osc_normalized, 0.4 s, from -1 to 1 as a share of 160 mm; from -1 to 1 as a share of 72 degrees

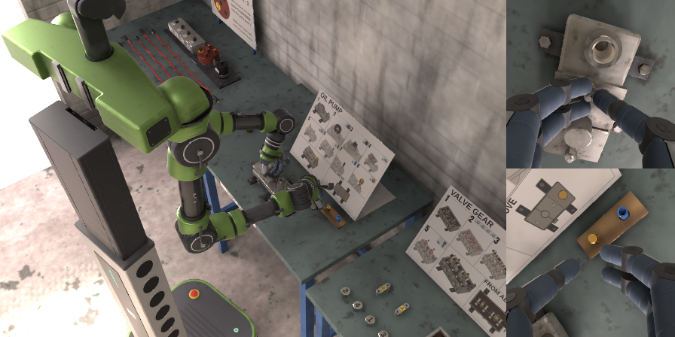R 508 -303 958, 45 -9 -89, -72 -63 -30, 19, tips 0 -19 146, 12 17 147, -12 17 147. L 511 -76 927, 4 -2 -100, -100 9 -4, 1, tips 0 11 145, 12 -7 145, -12 -6 145. Base. Camera -474 -1051 2517, 45 49 -75, 68 -73 -8

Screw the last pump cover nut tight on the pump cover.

[0.000, 0.000, 0.000, 0.000, 0.000, 0.000, 0.70, 0.000, 0.000, 0.000, 0.000, 0.000, 0.000, 0.000, 0.000, 0.000, 0.007, 0.008, 0.000, 0.027, 0.002, -0.634, 1.00, 0.000, 0.000, 0.000, 0.000, 0.000, 0.000, 0.000, 0.000, 0.000, 0.000, 0.000, 0.000]
